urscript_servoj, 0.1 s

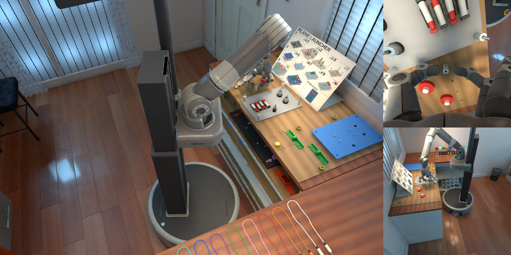R joints -12 46 48 108 -58 56 -111, 395 394 870, -5 0 -100, -100 3 4, 29, tips 0 -27 158, 30 124 158, 0 25 160, -30 123 159. Torso joints 757. Base. Camera 85 -848 1955, -5 65 -76, 100 1 -5
servoj([-0.2044, 0.8088, 0.8333, 1.8766, -1.0103, 0.9834, -1.9454])
rq_move(207)
set_thumb([0.000, -0.027, 0.158])
set_index([0.030, 0.124, 0.158])
set_middle([0.000, 0.025, 0.160])
set_ring([-0.030, 0.123, 0.159])
set_torso([0.757])
set_base([0.000, 0.000, 0.0000])

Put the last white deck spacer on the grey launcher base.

servoj([-0.2552, 0.8509, 0.8203, 1.8191, -1.0325, 0.9972, -1.9769])
set_thumb([0.000, -0.027, 0.157])
set_index([0.030, 0.125, 0.157])
set_ring([-0.030, 0.125, 0.157])
set_base([0.000, 0.000, 0.0001])
